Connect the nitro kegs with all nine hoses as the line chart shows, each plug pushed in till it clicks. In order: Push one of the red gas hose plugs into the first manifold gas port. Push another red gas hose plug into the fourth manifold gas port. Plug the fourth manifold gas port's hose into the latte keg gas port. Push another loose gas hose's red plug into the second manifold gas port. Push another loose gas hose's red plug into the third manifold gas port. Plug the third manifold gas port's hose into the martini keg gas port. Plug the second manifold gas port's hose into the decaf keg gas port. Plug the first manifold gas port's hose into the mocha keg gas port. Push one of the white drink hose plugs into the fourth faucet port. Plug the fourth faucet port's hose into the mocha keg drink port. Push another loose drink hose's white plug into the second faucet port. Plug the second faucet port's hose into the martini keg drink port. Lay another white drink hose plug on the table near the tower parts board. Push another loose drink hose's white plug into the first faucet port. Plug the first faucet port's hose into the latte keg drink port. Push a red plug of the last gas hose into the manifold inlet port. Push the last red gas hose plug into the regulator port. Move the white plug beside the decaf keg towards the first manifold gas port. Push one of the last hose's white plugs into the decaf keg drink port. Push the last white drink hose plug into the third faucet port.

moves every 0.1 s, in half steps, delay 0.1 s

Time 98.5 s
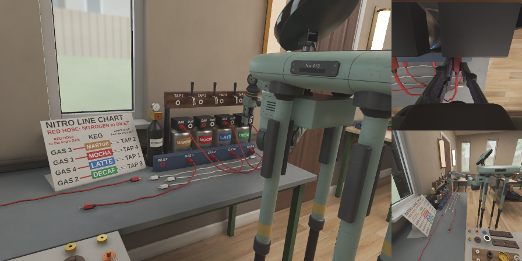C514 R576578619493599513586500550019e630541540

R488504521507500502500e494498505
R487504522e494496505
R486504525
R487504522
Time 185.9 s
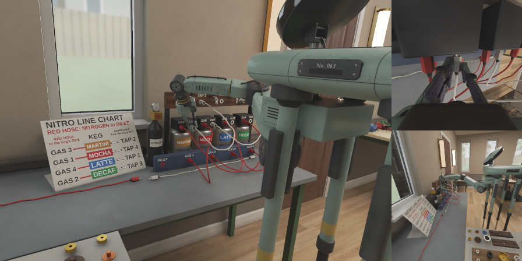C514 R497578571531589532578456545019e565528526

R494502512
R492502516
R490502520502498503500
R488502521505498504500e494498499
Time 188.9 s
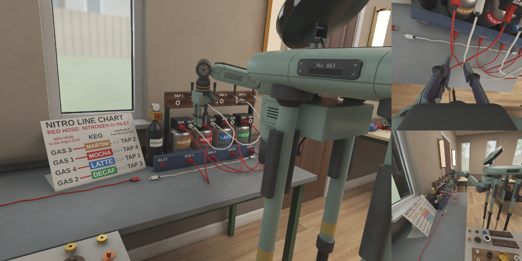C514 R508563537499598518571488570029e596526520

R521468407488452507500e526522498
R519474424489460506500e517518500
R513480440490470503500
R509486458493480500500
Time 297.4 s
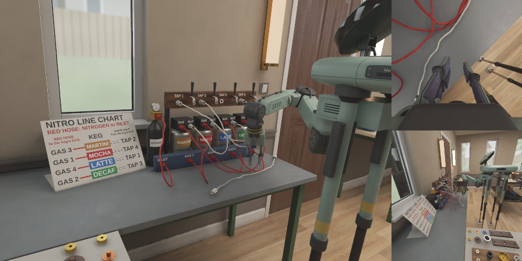C514 R573602524517596521595489472029e631533565

R598480569482506499500e672508447
R593482573488506507500e669514430
R592484581497506512500e659520412
R584488587506506515500e638512401
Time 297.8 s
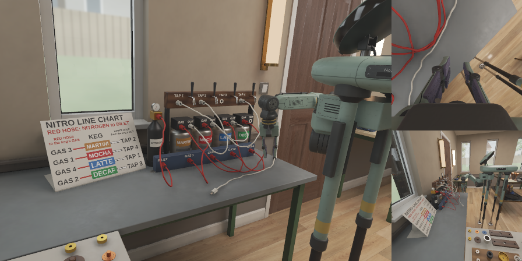C514 R593598540516598509594487470029e668538555

R579492596513504515500e613520404
R569496600517504513500e581536425
R562504608510504507500e550534450
R551508609501504502500
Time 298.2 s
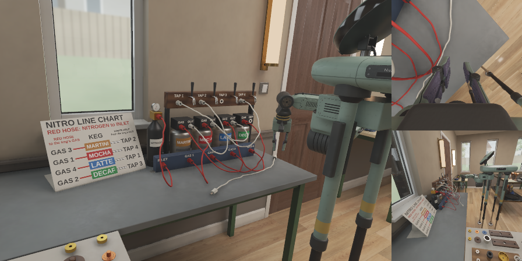C514 R611596564506599516594500465029e695545534

R540514615
R528518616500502500500
R524522619498502501500
R522526618e475516533
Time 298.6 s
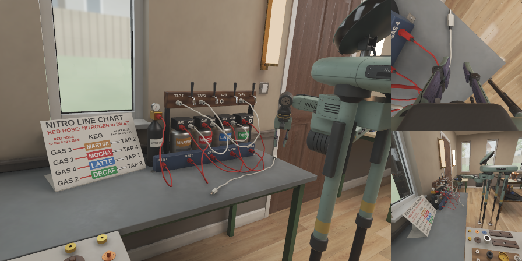C514 R618600589505599514593500464029e694551537

R518536609500502500500e472518536
R515546594500502500500e475520531
R510558564
R505560536
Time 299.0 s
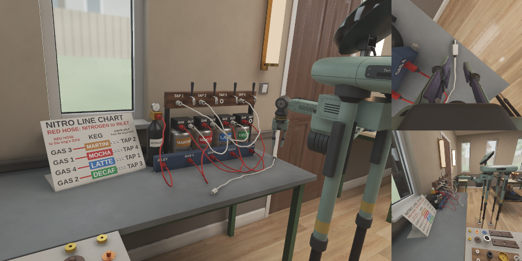C514 R622607607505599512593500462029e690554542

R497550517
R496536505
R497520500
R499508498
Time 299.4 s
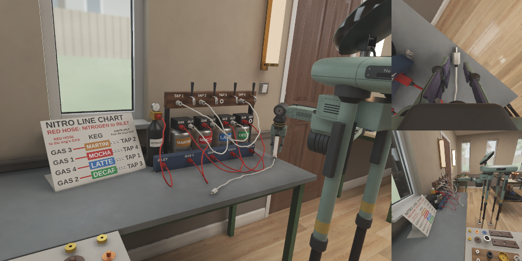C514 R622617610505599513593500463029e688560544

hold
hold
hold
R498512501
R497526502
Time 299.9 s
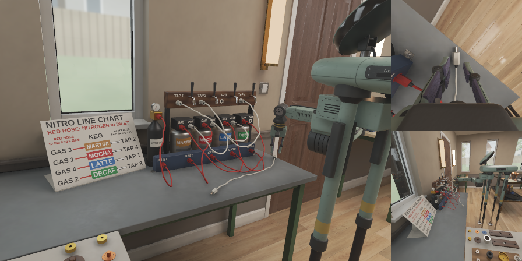C514 R622617610505599513593500463029e688560544

R498540504
R500544503500498500500e500516503
R500536500
R500522500500500500500
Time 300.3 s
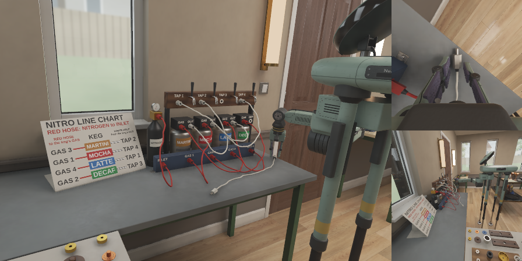C514 R622625611505599513593500463029e688564544

R500512500
hold
hold
R500504500500500500471
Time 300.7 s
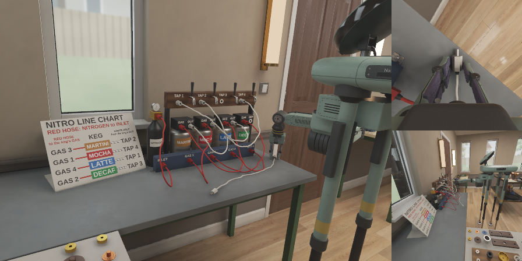C514 R622628611505599513593500463029e688565544

hold
hold
hold
hold
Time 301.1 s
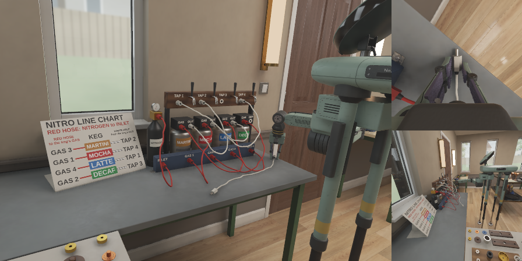C514 R621628611504599513593501463020e688565544

hold
hold
hold
R502494499
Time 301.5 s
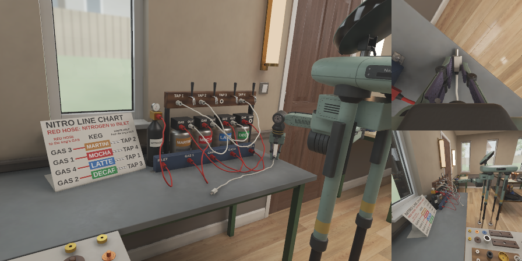C514 R622628611504599513593501463019e688565544

R502478499
R494448499502494503500
R487416500503484510500
R477400499504472519500e514474485
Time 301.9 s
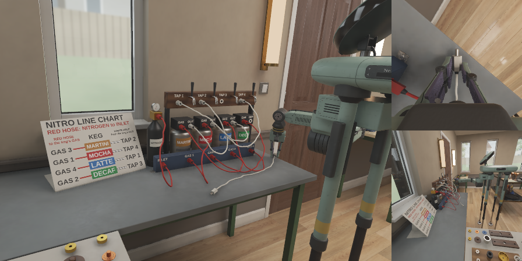C514 R621622610503599514594502465019e689563544

R466394498507460530500e519482479
R460400497506454535500
R458408496501450539500
R456416498499450538500
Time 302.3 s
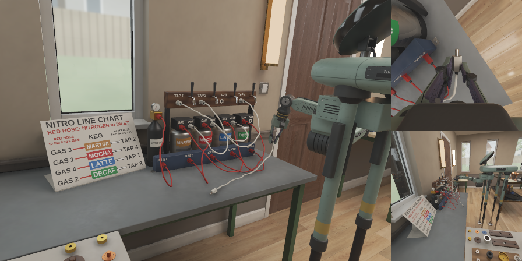C514 R615600610480597516597521491019e692560540

R454420499496450538500e479522523
R452432506491448539500e463520537
R449450515489450538500e447522549
R449468528488458534500e436516555
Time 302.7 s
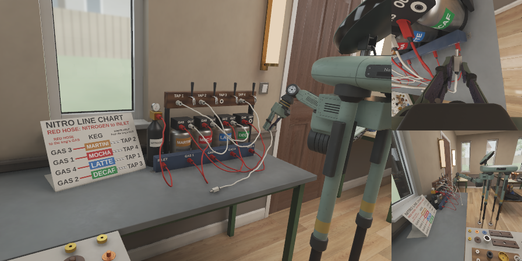C514 R605583610451587500584548525019e687565545

R454484542489472523500
R462494543494484512500
R475498533
R487500522
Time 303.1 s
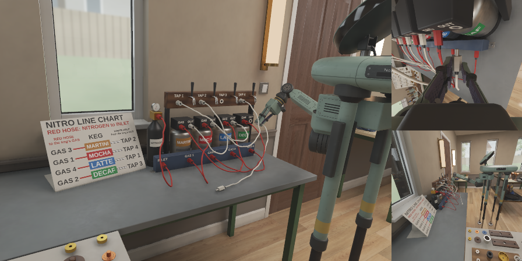C514 R596578617438576480566565539019e673566556

R494500512
hold
R498500504
hold
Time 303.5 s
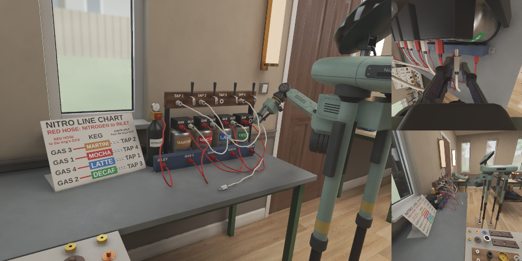C514 R593578621438576480566564539019e670565558

hold
hold
R496500505
R493502510501498502500
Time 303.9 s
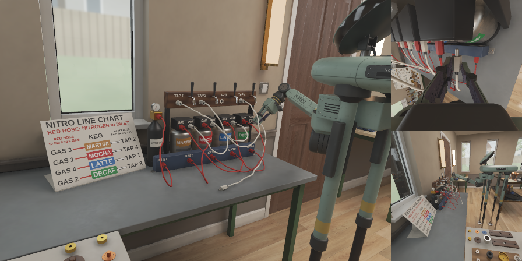C514 R593578621438576480566564539019e670565558

R491502514
R492500513
R493498510
R494500509
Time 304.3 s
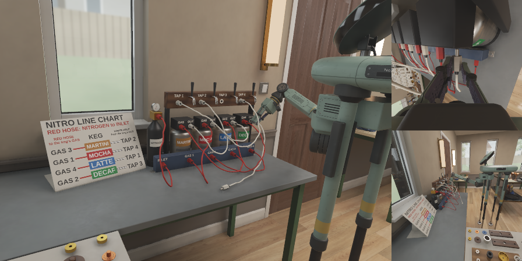C514 R591578624437575480565565540019e667565560

R496500508502502499500
R496500508
hold
hold
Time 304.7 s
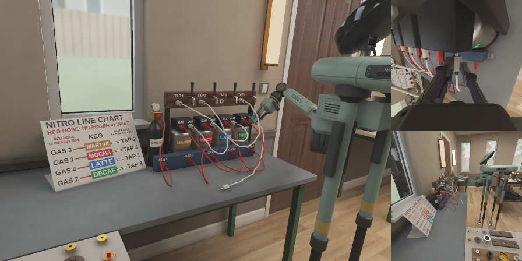C514 R591578625438576481566564540019e665564561

hold
R496500505
R493502510501502502500
R487502517
R485502521504504502500
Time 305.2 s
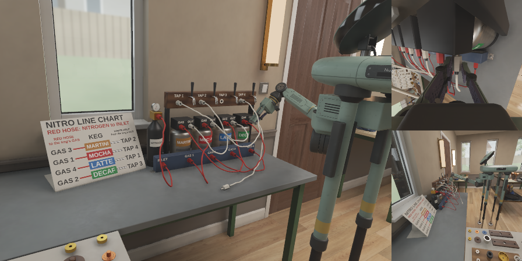C514 R590578626437576481566564540019e664564561

R483504525
R482504526505504504500e491494504
R483504525
R482504526
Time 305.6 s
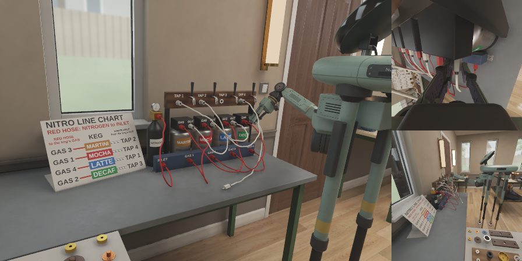C514 R590578627438576480566564540019e662563562

R482504526
hold
R487504517505506504500
R493502508503504500500
R497502502501502502500
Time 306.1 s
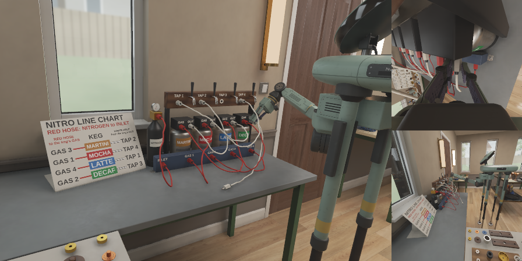C514 R590578627438576480566564540019e662562562

R499500498500500500500
R499500498
hold
hold
R499500498500500500510
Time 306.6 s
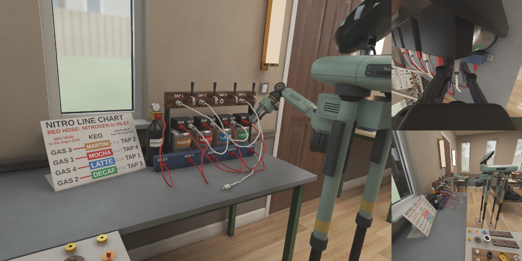C514 R590578627438576480566564540019e662562562

R500498500
R511488502
R526476498502500496500
R546468471511500482500
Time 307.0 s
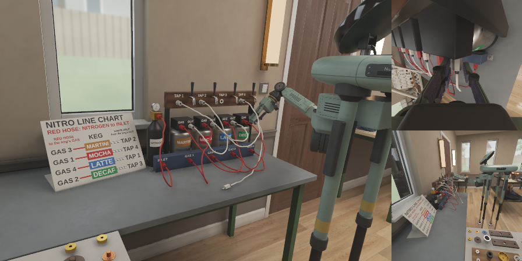C514 R590577627438576480566564540030e663562562

R558468440521498465500e569454459
R559476412526494458500e583452444
R553490394526486458500e578460440
R538502383519470469500e568462440
